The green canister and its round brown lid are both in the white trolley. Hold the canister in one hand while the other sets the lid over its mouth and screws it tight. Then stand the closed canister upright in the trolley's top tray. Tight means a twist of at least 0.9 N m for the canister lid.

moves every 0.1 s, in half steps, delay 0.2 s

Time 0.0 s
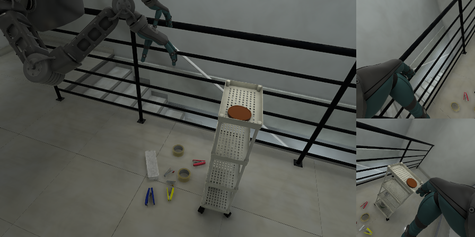C542 R482604448501600501600499500096t515488623i521606624m504606625r487607622e386606424 L479611552500600499430499428096t515512623i521394624m504394625r487393622e451534620

hold
Rt500499499i500502499
Rt500492497i500509496m500505498r500503499
Rt498485492i500519489m500514492r500510495
Rt499481488i500522484m500516489r500514491
Rt499484487i500517487m500515488r500519485
Rt500491492i500510490m500512490
Rt501495495i500504496r500509492
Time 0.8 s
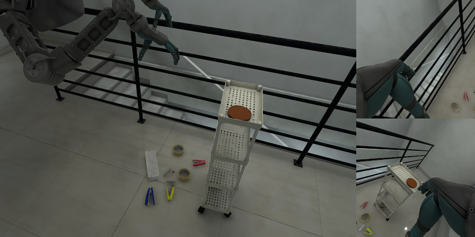C542 R482604448501600501600499500096t514474616i521622616m504618618r487616617e386606424 L479611552500600499430499428096t515512623i521394624m504394625r487393622e451534620

hold
Rt501499498
Lt500501499i500498499
Lt500508497i500491496m500495498r500498499
Lt499515492i500485492m500486492r500491495
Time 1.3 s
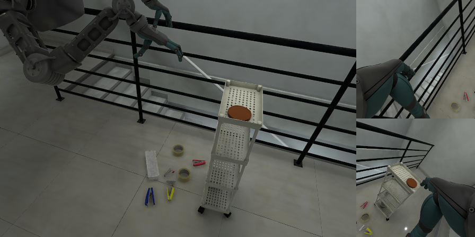C542 R482604448501600501600499500096t515463606i521630607m504630608r487630604e386606424 L479611552500600499430499428096t515512623i521394624m504394625r487393622e451534620

Lt501520487i500479486m500484489r500485490
Lt501517486i500482485m500485488r500483488
Lt500510491
Lm500492494r500492494
Lt499501498r500494495
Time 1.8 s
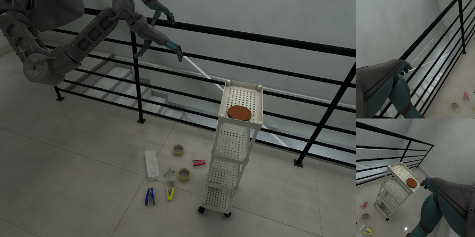C542 R482604448501600501600499500096t515464606i521630607m504630608r487630604e386606424 L479611552500600499430499428096t516534610i521373610m504376613r487376610e451534620

Rt500501501i500498501m500499501r500499501 Lt500499501i500500501m500499500r500499499
R500506503t500509508i500486511m500488510r500488510 L494506495499504502500t500491508i500511510m500511509r500506505
R501518506503500500500t500512510m500488510 L486516486497508507500t500491508i500502501m500502501r500506505
R500536510508500499500i500493505m500488508r500489509 L471532472493516515500t500484509i500510505m500506502r500506505
R499552514514500499500t500507505i500495502 L456548459488526521500t500499500i500505503m500505503r500505504
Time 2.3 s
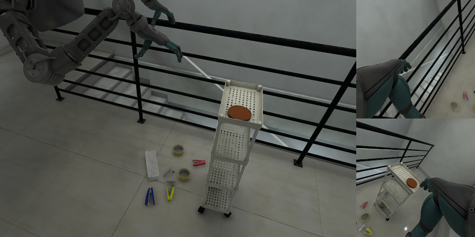C542 R482605448501600501600499500096t515468611i521623614m504624614r487624610e386606424 L478611551499600498429498430096t515532611i521376612m504376614r487374609e451534620

R498572522518502497500t500502502i500494503m500499500 L437562444482536529500t500502499i500502503m500504504
R494588529521502496500t500509504i500487506m500496501 L422570431478542534500t500504498i500501502m500503503e516536490
R491602534525504497500t500497498i500500501m500500501 L410570424473546537500t500501500e516538487
R488608534528506497500t500499499i500504498 L402564420468546536500t500497501i500503501e516544487
R485612534531508494500t500505501i500501499m500499500 L397556421464546535500t500485507i500511505m500506502e515550491
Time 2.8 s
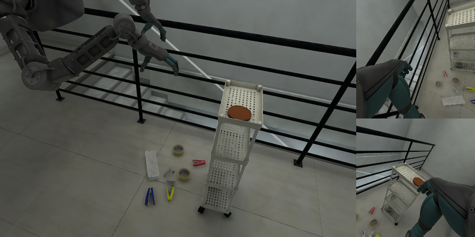C542 R482622454503599515600497499096t515481619i521609621m504615619r487617616e379615426 L463625538474596488416472453096t515527614i521380615m504380617r487380614e454540618

R481612536531510494500t500520506i500490503m500493501 L392546420459546534500t500499501i500500501m500500501e513554490
R474612535532512495500t500499500i500502499m500501500 L389532418455546533500t500493503i500503501m500502501e512558492
R471610536535516495500m500503500 L388520416449544534500t500506497i500495498m500497500e509564495
R465610531535520495500t500489496 L392506414444540531500m500498499e507566495
R460610530533522494500e454532527 L395496414438536529500e504568495
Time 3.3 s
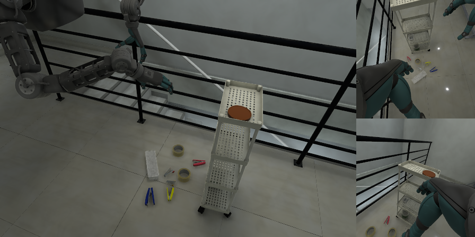C542 R477649463509591540599495489096t515486621i521611620m504614620r487617616e364629434 L435636517441577476421439502096t515519619i521386618m504383618r487380614e458552615

R456608526533526494500e417538551 L405480417430530526500e500570500
R451608519533530494500e413536566 L418468417424522523500e497576500
R442612515533534494500e412532573 L438460424421510518500
R438606509532536492500e420518561 L460456429421498515500
R442594499528536494500e427512554 L488460441427488510500
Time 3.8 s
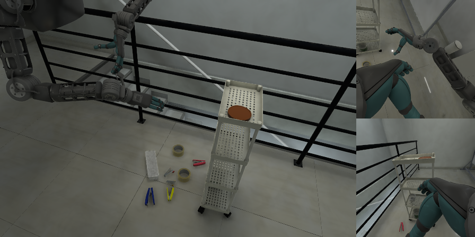C542 R467676471525575562594497467096t515478617i521615618m504616620r487617616e344639446 L410631496418542460442442557096t515524616i521382617m504381617r487380614e459569613

R448576497521532496500e443508544 L509472461441482506500
R456562497515528497500 L521484474453476503500
R457558496514526499500 L532492480459472503500
R457552493513524497500 L537502489466470501500
R455550492510522498500 L541510497472466500500
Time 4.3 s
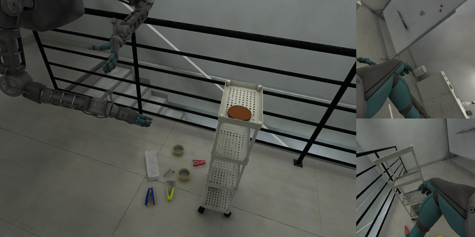C542 R454696471546560565581502442096t515478617i521615618m504616620r487616616e327642458 L410622483424510436436474572096t515524616i521382617m504381617r487380614e449598619

R457546493508522499500 L546516501476464501500
R455548492508524499500 L548526508479462501500
R449550490508526499500 L551538516483458499500
R445552489508526499500 L555548524488456498500
R433556487508530499500 L556560533493452499500
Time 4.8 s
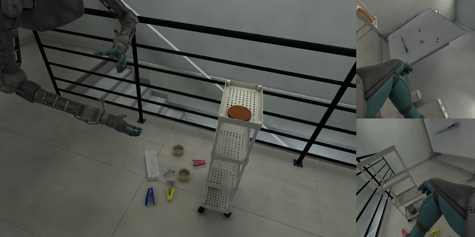C542 R444708469560554560568506427096t515478617i521615618m504616620r487616616e319642463 L422625483445494416417490555096t515524616i521382617m504381617r487380614e421626624

R423560487507534498500 L559576545497446497500
R412564485506538499500 L554596560504442498500
R400564486504538501500 L542608572512444502500
R398560486503540500500 L528612580517448504500
R397556491500538500500 L517612584520450504500
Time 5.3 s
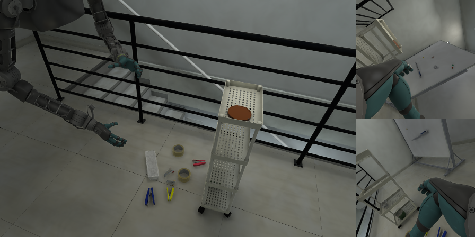C542 R425723464575550543544511411096t515478617i521615618m504616620r487616616e311640465 L438643493486493401401493514096t515524616i521382617m504381617r487380614e380639622

R396552495499538502500 L507610586523454503500
R392546497497536503500 L493606587527458504500
R391540501495536503500 L482602591529462506500
R390536508493536502500 L474598592531466507500
R389532513492534504500e496494540 L465596593531468507500e430460456
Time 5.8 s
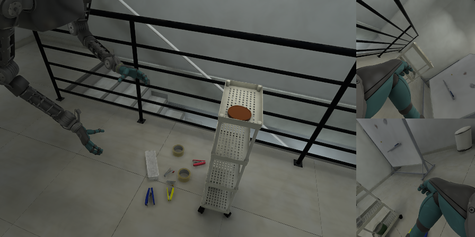C542 R399736461585551517513510401096t515478617i521615618m504616620r487616616e305638475 L442671516525514404404492474096t515524616i521382617m504381617r487380614e344635610

R394524517492532504500 L459590595532470508500e442462466
R401518517492528504500 L453584593531474510500e454466478
R417514520493524505500 L453572583528478510500e464472484
R435510517493518505500 L460556568523482506500e476478491
R456506513495512503500 L472540547517488504500e485486496
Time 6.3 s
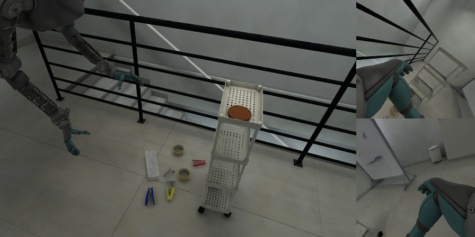C542 R371742464584553490486503401096t515478617i521615618m504616620r487616616e303636485 L432695540546540421414497449096t515524616i521382617m504381617r487380614e327625600

R472502509497508500500 L483524527512492504500e491492498
L493510512e496496499
R497500500 Le498498499
hold
L501500498
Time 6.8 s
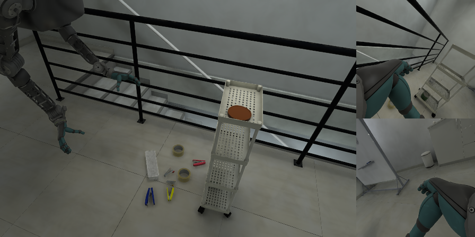C542 R363743466582554481478500403096t515478617i521615618m504616620r487616616e304636489 L427703550550550430419500442096t515524616i521382617m504381617r487380614e324621600

hold
B502500503
B506500510
B511500520
B517500529
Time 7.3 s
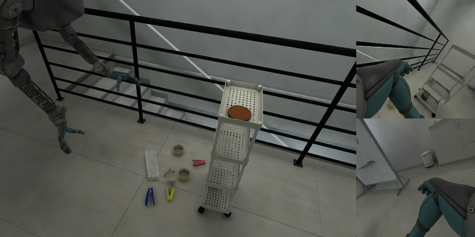C542 R363744466582554482478500402096t515478617i521615618m504616620r487616616e305636489 L427703550551550430419500441096t515524616i521382617m504381617r487380614e324621599

B523499538
B529499546
B534498554
B539496561
B543493568
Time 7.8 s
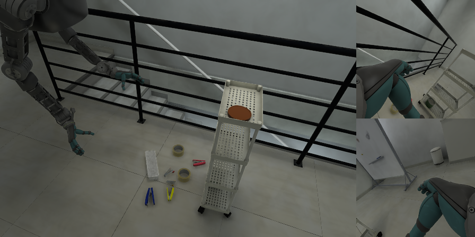C542 R382744464584554492490500400096t515478617i521615618m504616620r487616616e319636482 L435703556559550436427500432096t515524616i521382617m504381617r487380614e326621593

B547491574
B551487579
R502500501 B554484583
B556480586
B556476587
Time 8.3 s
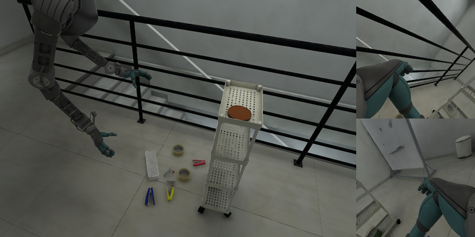C542 R421744464583554513515500401096t515478617i521615618m504616620r487616616e354636466 L449703566573550453446500416096t515524616i521382617m504381617r487380614e334621576

B554472588
B553469589
B550466588
B547463586
B542463583
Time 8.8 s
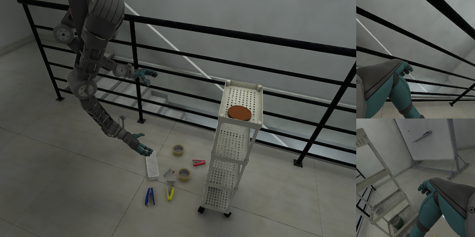C542 R467744468575554538545500411096t515478617i521615618m504616620r487616616e402636451 L463703574584550477474500403096t515524616i521382617m504381617r487380614e349621550

B538463580
B533464575
B528465569
B523468562
B519471555
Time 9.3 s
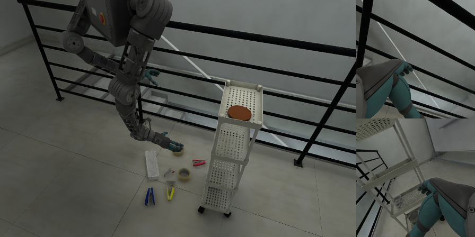C542 R503744477562554557568500427096t515478617i521615618m504616620r487616616e447636442 L470703577587550502502500400096t515524616i521382617m504381617r487380614e369621522

B515475548
B511479540
B508484531
B505489521
B503494512
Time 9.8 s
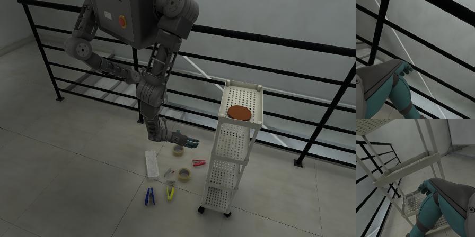C542 R522743483551554567580500440096t515478617i521615618m504616620r487616616e475636440 L472703576585550517519500402096t515524616i521382617m504381617r487380614e383621504

hold
hold
hold
hold
hold
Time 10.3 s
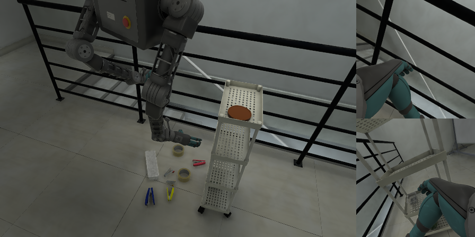C542 R525744485549554569581500442096t515478617i521615618m504616620r487616616e481636440 L472703576584550519522500403096t515524616i521382617m504381617r487380614e386621500

hold
hold
hold
R500502500 L500502500
R500506500e500506500 L500506500
R500512500e498514499 L500512500e500514500
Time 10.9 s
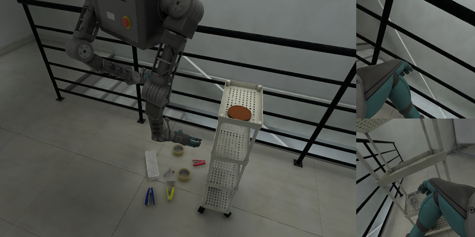C542 R525744485549554569581500442096t515478617i521615618m504616620r487616616e481636440 L472703576584550519522500403096t515524616i521382617m504381617r487380614e386621500

R500522500e498522499 L500522500e500522500
R500528500e498530499 L500528500e500530500
R500536500e498536499 L500536500e500536500
R500542500e502542501 L500542500e500542500
R500550500e506548508 L500550500e502546504
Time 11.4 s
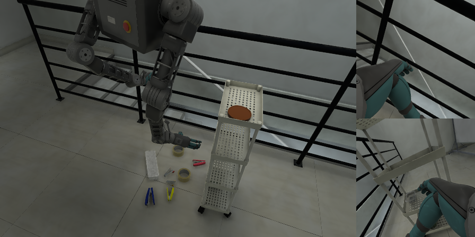C542 R525749485549554569581500442096t515478617i521615618m504616620r487616616e481640440 L472708576584550519522500403096t515524616i521382617m504381617r487380614e386626500

R500554500e507550513 L500554500e501550506
R502552501e505550509 L500552500e502548504
R500546500e500546500 L500546500e500544500
R498546499e500544500 L500544500e501544498
R498546499e500544500 L500544500e500544500
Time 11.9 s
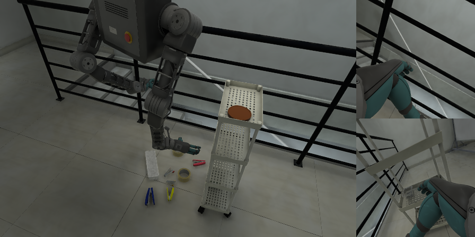C542 R525761485549554569581500442096t515478617i521615618m504616620r487616616e482652442 L472721576584550519522500403096t515524616i521382617m504381617r487380614e386637501

R499546502e502546501 L500546500e500544500
R502542501e498542496 L500542500e498544499
R500544500e498544499 L500544500e500544500
R500542497e497542497 L498542499e500544497
R500546500e500544500 L500546500e500544500
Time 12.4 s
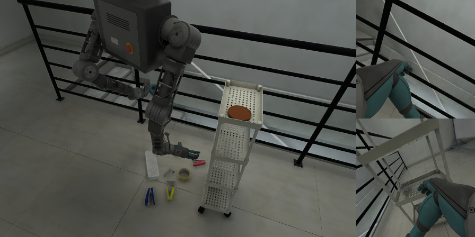C542 R525772485549554569581500442096t515478617i521615618m504616620r487616616e482663442 L472732576584550519522500403096t515524616i521382617m504381617r487380614e387649501

R500544500e500544497 L500544500e500544500
R499546502e502546501 L500546500e500546500
R500544500e500544500 L500544500e500544500
R500544500e500544500 L500544500e500544500
R500542500e498542499 L500542500e500544500
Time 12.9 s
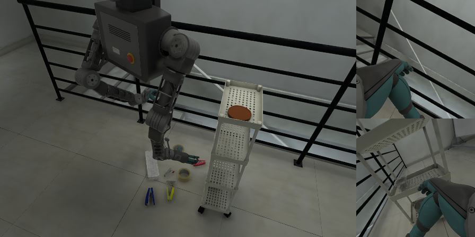C542 R525784485549554569581500442096t515478617i521615618m504616620r487616616e482674442 L472743576584550519522500403096t515524616i521382617m504381617r487380614e387660501

R500542500e498542499 L500542500e501542498
R500542500e498542499 L500542500e501542498
R500546500e502544501 L500544500e500544500
R500544500e500544500 L500544500e500544500
R500542500e500542497 L500542500e500544500
